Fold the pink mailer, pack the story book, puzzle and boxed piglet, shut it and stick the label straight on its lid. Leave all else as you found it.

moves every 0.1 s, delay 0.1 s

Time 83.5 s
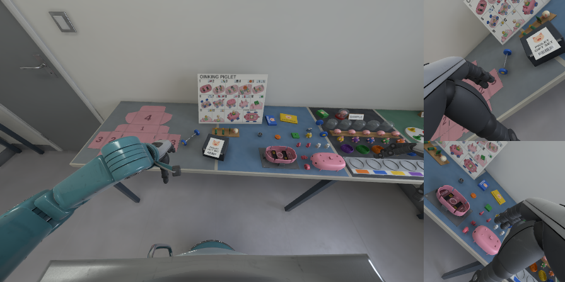C550 R624585296500600500496500600096t515488623i521606624m504606625e624578214 L464605312500600500504500400096t515512623i521394624m504394625e402589266

hold
B500503500
B501509501
B503518502
B504528502
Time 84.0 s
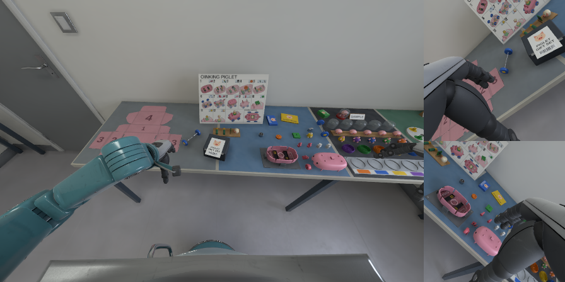C550 R624585296500600500496500600096t515488623i521606624m504606625e624578214 L463605312500600500504500400096t515512623i521394624m504394625e403589266

B505537503
B505545504
B506551504
B507557505
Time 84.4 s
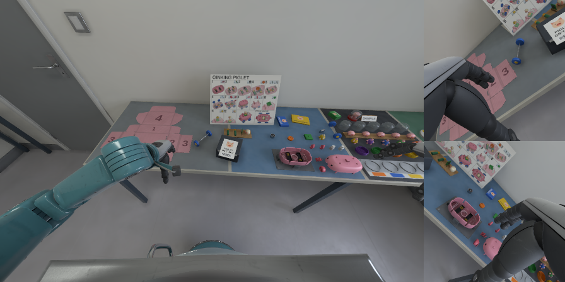C550 R624585296500600500496500600096t515488623i521606624m504606625e624578214 L464605312500600500504500400096t515512623i521394624m504394625e402589266

B508562505
B508565506
B508567506
B508568506
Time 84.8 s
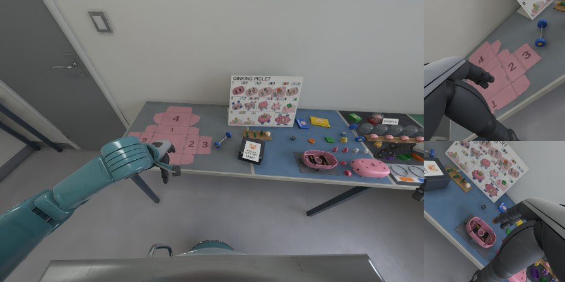C550 R624585296500600500496500600096t515488623i521606624m504606625e628578213 L464605312500600500504500400096t515512623i521394624m504394625e406589266

B509567505
B509565505
B508563506
B507559506
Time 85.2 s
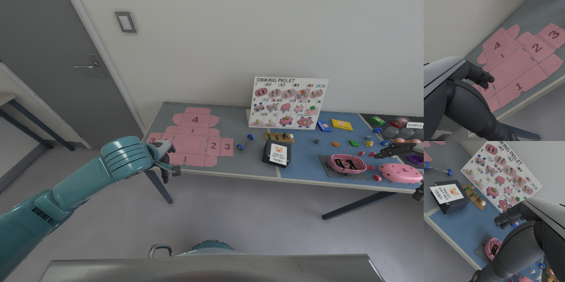C550 R624585296500600500496500600096t515488623i521606624m504606625e628578213 L464605312500600500504500400096t515512623i521394624m504394625e406589266

B506553505
B506546504
B505539503
B504531502
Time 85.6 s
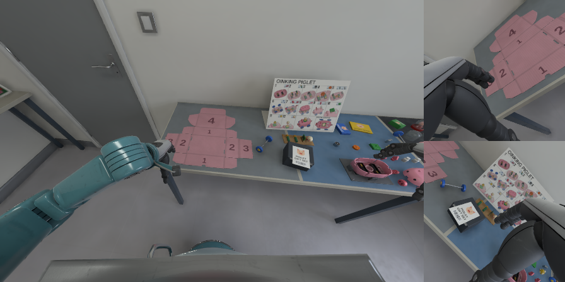C550 R624585296500600500496500600096t515488623i521606624m504606625e626578214 L464605312500600500504500400096t515512623i521394624m504394625e405589266

B503522502
B502512501
hold
hold
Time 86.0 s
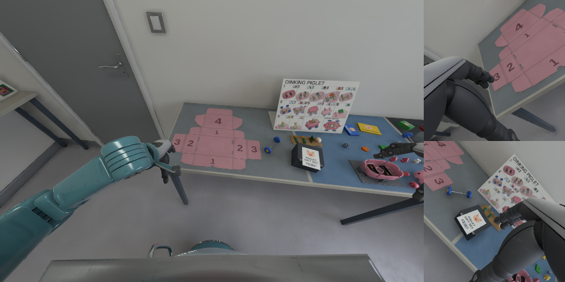C550 R624585296500600500496500600096t515488623i521606624m504606625e624578214 L464605312500600500504500400096t515512623i521394624m504394625e402589266

hold
hold
hold
hold
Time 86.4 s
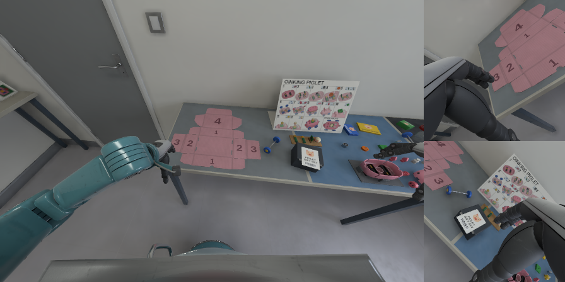C550 R624585296500600500496500600096t515488623i521606624m504606625e624578214 L464605312500600500504500400096t515512623i521394624m504394625e402589266

hold
R500501500 L500501500
R500505500e499507502 L500505500e504511498
R500512500e498516504 L500513500e508523496
R500519501e497524506 L500520500e509532496
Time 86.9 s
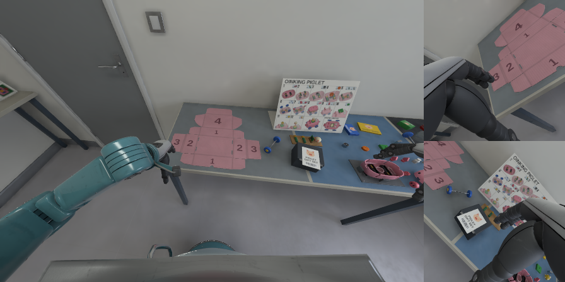C550 R624585295500600500496500600096t515488623i521606624m504606625e623579214 L464605311500600500504500400096t515512623i521394624m504394625e404591265

R500525501e496528505 L500525501e508534495
R500528501499500500500e495529503 L500528501500500500500e507534494
R500526500e495526503 L500526500e507532495
R500522500e497524503 L500522500e506529498
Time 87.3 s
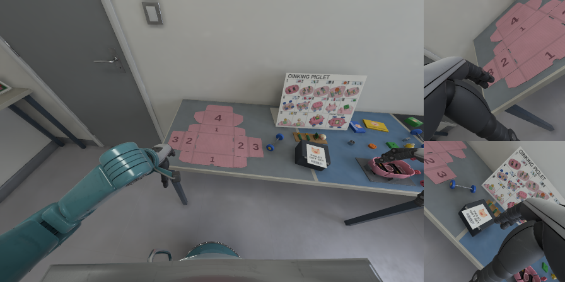C550 R624587292500600499496501600096t515488623i521606624m504606625e621581212 L464607308500600500504500400096t515512623i521394624m504394625e407596259

R500520500e497523502 L500520500e507529500
R500521500e497524502 L501521501e514534496
R500522500e496524502 L501524501499500500500e516536493
R500521500e497523503 L500525501498500500500e511531496
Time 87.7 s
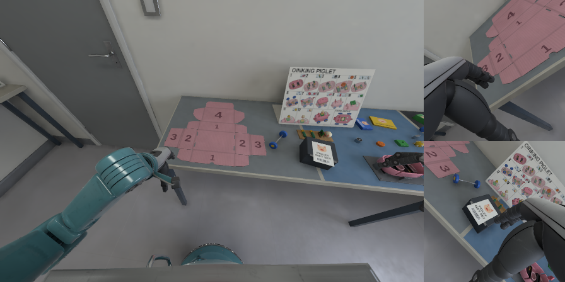C550 R625587289500600499496501600096t515488623i521606624m504606625e620582210 L464607305500600499504499400096t515512623i521394624m504394625e412601254

R500519500e497522503 L499525502498500500500e505526501
R500518500e497522503 L500525502498500500500e502524504
R500515500501500500500e499521504 L500521501498500500500e503523507
R500508499e500514503 L500512501e503515507
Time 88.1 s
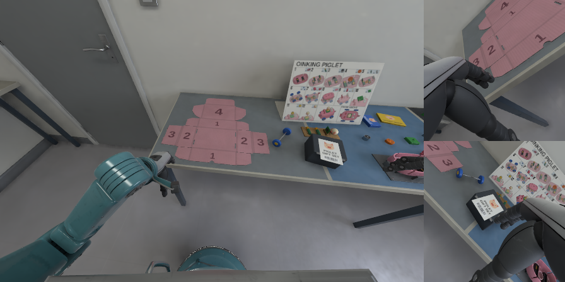C550 R625585285500600500496500600096t515488623i521606624m504606625e619582207 L464608301500600496504496400096t515512623i521394624m504394625e413602251

hold
hold
hold
hold
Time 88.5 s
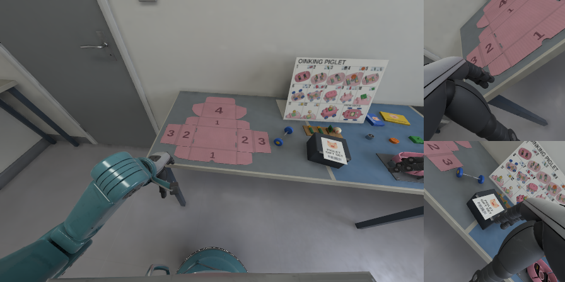C550 R625584284500600500496500600096t515488623i521606624m504606625e619582207 L464607301500600496504496400096t515512623i521394624m504394625e414602252

L500501500
Re499503503
Re497508509
Re495512513
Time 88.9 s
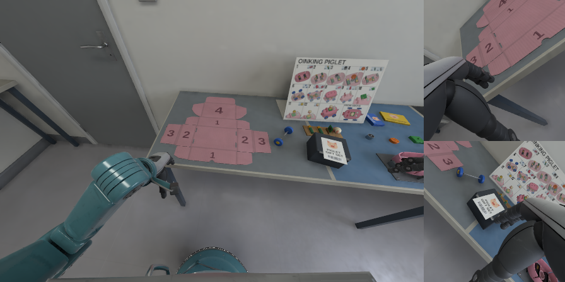C550 R625584284500600500496500600096t515488623i521606624m504606625e619582207 L464608301500600496504496400096t515512623i521394624m504394625e414602251

R498501503e495513517 L499500504500501501500
R486503518499498498500e500508522 L496497522500505503500
R473506536499496495500e509498525 L492493542500509506500
R467507545499495494500e515489526 L489491553501511507500
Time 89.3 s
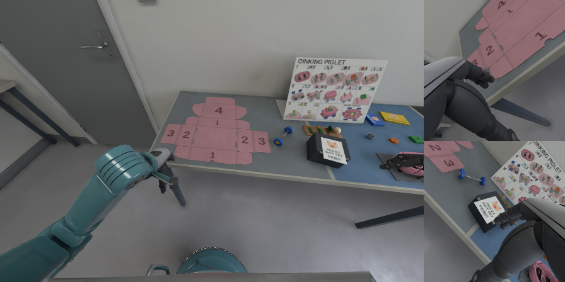C550 R621585289502600499494501600096t515488623i521606624m504606625e618587214 L463607307497600496499496400096t515512623i521394624m504394625e413601254

R466508546500494494500 L489491554501512507500
R466507546500494494500 L489490553501512507500
R466507546500495494500 L489491552501512507500
R467507544500495495500 L490492551501511507500
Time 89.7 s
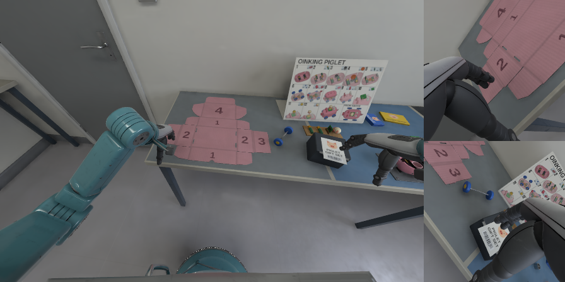C550 R606588308512599498486503599096t515488623i521606624m504606625e625580227 L457603330485599497483495402096t515512623i521394624m504394625e412593267

R468507542500495495500e509477545 L491492549501511507500
R469507541500495495500e498490548 L491493548501511507500
R470507541500495496500e486505550 L490495549502511507500
R468507543500495496500 L490500549502511507500
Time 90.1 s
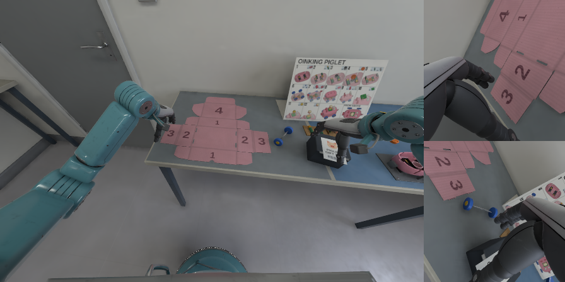C550 R592592327521598498479506598096t515488623i521606624m504606625e626572252 L451599353474596501466492406096t515512623i521394624m504394625e414581280

R466508545500495495500 L490507550501512507500
R465508545500495494500 L491520547501512507500
R466510544500494494500 L492533539501510506500
R467516543500494494500 L494544531501508505500
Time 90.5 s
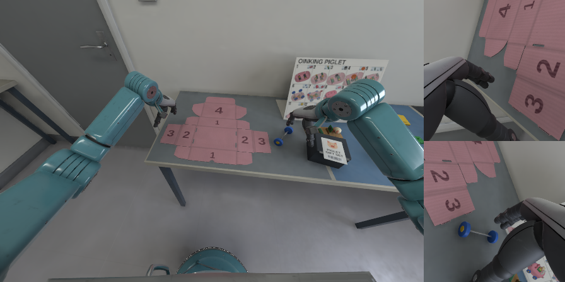C550 R579594344528596499473509596096t515488623i521606624m504606625e615576268 L447605371466594506454489412096t515512623i521394624m504394625e418575286

R469523541500495495500 L495548527502508504500
R472531537500495495500 L497538518502506503500
R476539532500496496500 L499519507501503502500
R479544528501497497500 L500505501
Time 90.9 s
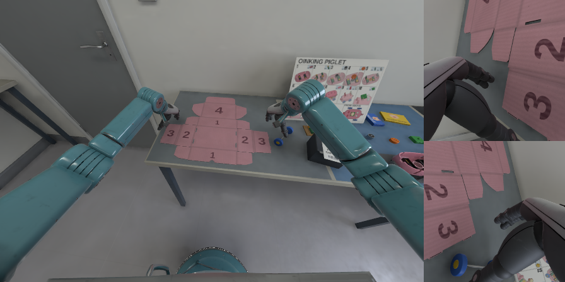C550 R566605360536593500467512594096t515488623i521606624m504606625e600578282 L445621380462592510447487416096t515512623i521394624m504394625e425574289

R481547525501497497500
R486537517500497498500
R494519507
hold
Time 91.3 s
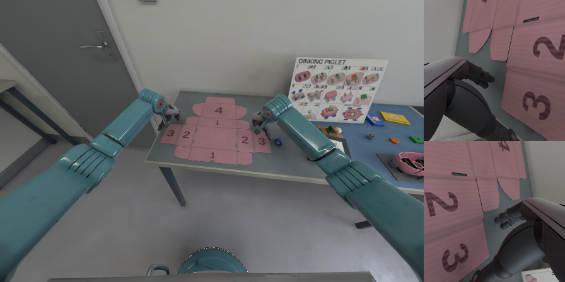C550 R559621369540592502464514592096t515488623i521606624m504606625e588581286 L445621381462592510446487417096t515512623i521394624m504394625e426574289

hold
hold
R500501500500500500500
R500502500 L500502500
R500507500 L500506499
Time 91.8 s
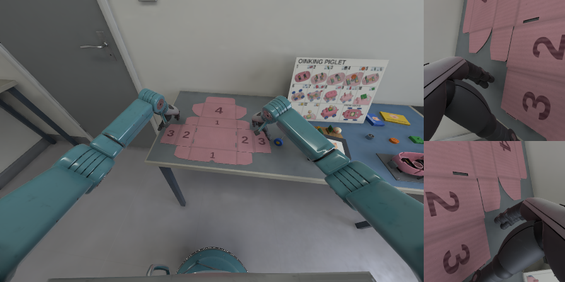C550 R559621369539592502464513592096t515488623i521606624m504606625e588582286 L445621381462592510446487417096t515512623i521394624m504394625e426574289

R500512500 L500511499
R500514499 L501514499
R499513498 L501513498
R495509495 L499508494
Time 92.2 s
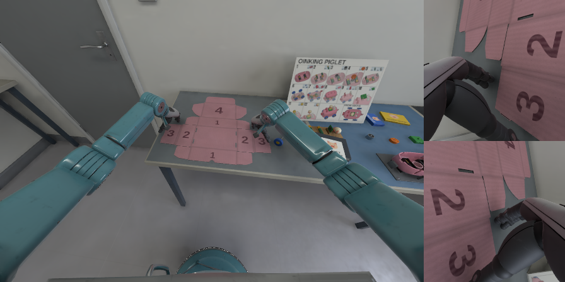C550 R559625369539592502464513592096t515488623i521606624m504606625e587583285 L445625380462592510446487417096t515512623i521394624m504394625e427575289

R490508491 L497507490
R486506485 L496506484i503502501
R486505480 L494505479
R488505475i504497502 L491505474i504505502
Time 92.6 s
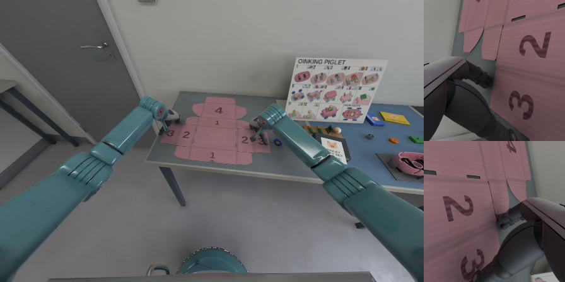C550 R556626366539592504464511593096t515488623i518608623m504607625e587585283 L445626377462592512446489416096t515512623i519391623m504393625e423579286

R489505471i505496502 L488505471i504506503
R490505469i505495502 L487505469i504507503
R490505469i505495502 L488505469i504509504
R491505469i506493503 L488505469i504509503
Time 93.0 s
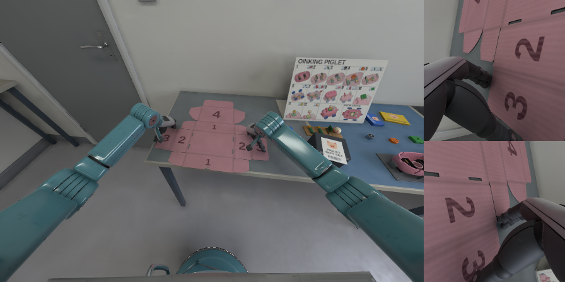C550 R551626354539592505464510593096t515488623i519610623m504607625e590590277 L441626365463592513446490416096t515512623i520391623m504394625e411586275

R490505468i506492503 L488505469i504509503e478504480
R490505468i506491504 L487505469e478502480
R490505469i505490504 L487506468i503509503e479502480
R491505469i504490504 L488506468i503509503
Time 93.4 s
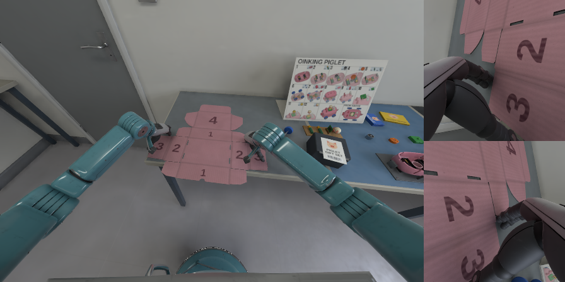C550 R547626342538592505464510593096t515488623i521609623m504607625e592594272 L437626353463592513446490416096t515512623i521392623m504394625e402587266

R492505471i504491503e503504492 L489506471i503510503
R495506481i504491503 L492506482
hold
Li502510503
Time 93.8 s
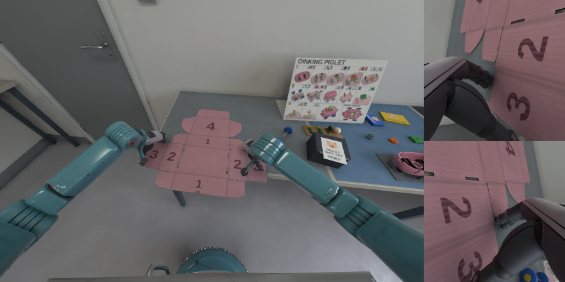C550 R544626333538592505464510593096t515488623i522604625m504607625e593595269 L434626344463592513446490416096t515512623i522393624m504394625e397588260

hold
R500502497497498499500t500503501i501493502m500496500 L498503498
R498486496499493499500t500508501i500490501m500491500 L501489499496505501500
R495472494502487499500t500511501i499490500m500488500 L507476499495510499500
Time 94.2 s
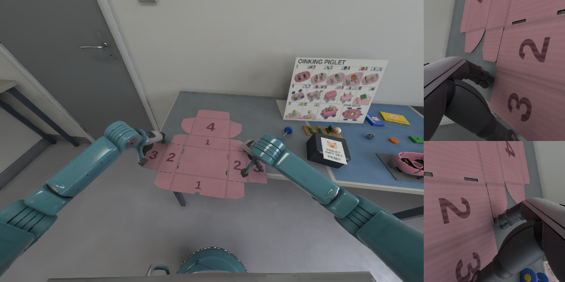C550 R544625332538592505462510592096t515489623i522600626m504604625e594594269 L434625343463592512445489417096t515512623i522397625m504394625e397587260

R486473488505484500500t500512500i499494498m500488500 L518475499495514497500i500499500
R478486479506483501500t500512500i500493499m500488500 L528486495495515496500i498493498
R473497474506482501500t500502500i500501500m500499500 L531496494496515496500i498493498
R471500473506482501500t500513500i500491500m500495500 L530499494497514496500i498496498
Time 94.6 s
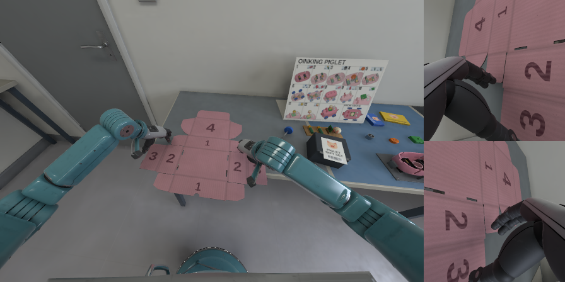C550 R537616326534591521442503581071t515504624i521589625m504589625e597593268 L443617342470594513429487430096t515512623i522398625m504394625e397584264

R471501472507483502500t500503500i500497500m500497500 L530500494496514495500
R472501472507483502500t500504500i500496500m500495500 L531500494496514495500
R472502472507482501500t500506500i500496500m500497500 L531501493497514496500
R471502473507482501500t501520498i500487499m500494499 L530501493497514496500
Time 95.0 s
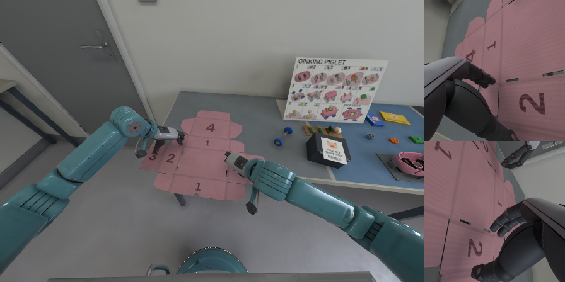C550 R523617313523588540421493560061t515510624i521585626m504586625e598596262 L458617340480597514414489450096t515512623i521399626m504394625e403585269

R471502473506483502500t500505500i500497500m500498500 L530500494497513496500
R472502472506483502500t500494500i500504500 L530500494496513496500
R472502472507482502500 L530501494496514495500
R472502473507482501500m500501500e499502496 L531501494497514495500
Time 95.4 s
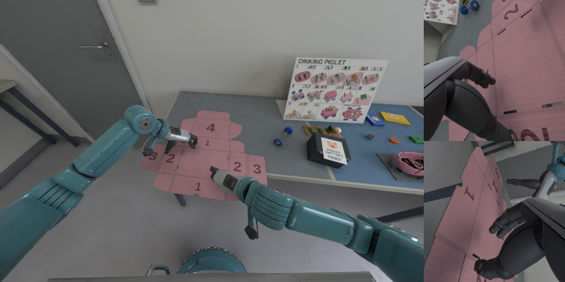C550 R512617303511585552409487540053t515514624i521582626m504583625e598598259 L470617337487598512406492466096t515512623i521399626m504394625e407585272

R472503473507482501500e498502498 L531501494497514496500
R472505475507482502500 L530502494497514496500
R471513477506483502500 L528507494497513496500
R471521481506484501500 L523512495497512496500
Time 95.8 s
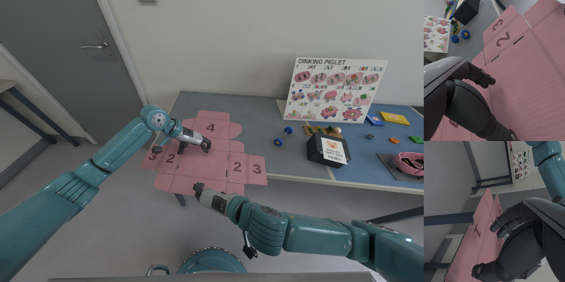C550 R498620291492578562402482511059t515510624i521584625m504584625e596600257 L484619335497600509401498488096t515512623i521399626m504394625e417586278

R473530488505486501500 L513517497498509497500
R479536495504490501500 L505520499499505498500
R488536500502495501500 L501516500499502499500
R497531504501498501500 L500510500
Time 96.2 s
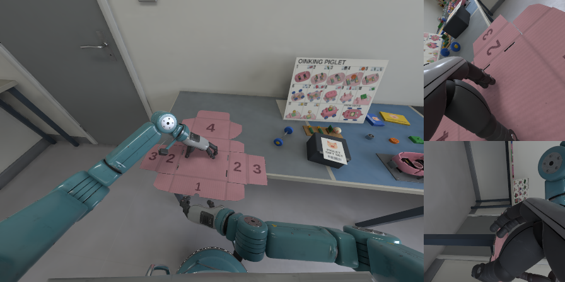C550 R489633288482574565402480495060t515510624i521584625m504584625e593602254 L488626334501600507400501498096t515512623i521399626m504394625e421587278

R502520511503499500500 L500507500
R503511515506500499500 L499507500i501495498
R503506518508500499500 L499509500i501494498
R502502516507500499500 L499510500i501493497
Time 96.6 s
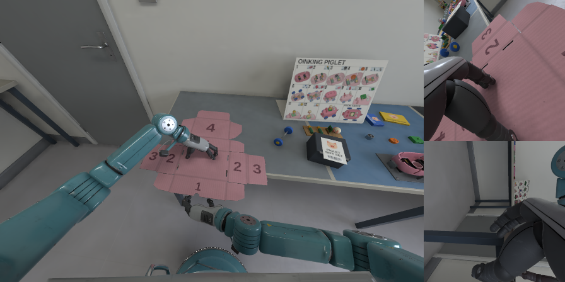C550 R489639293482570569402481493060t515510624i521584625m504584625e593603253 L488627334502600507400503498096t515513623i521399626m504394625e421588278

R502490510504500499500 Li501493497
R500478505e502494513 Li500494498
R500473505500500498500e501492519 Lt500498501i500494498
R499472509500500497500e497492523 Li500497499m499498501
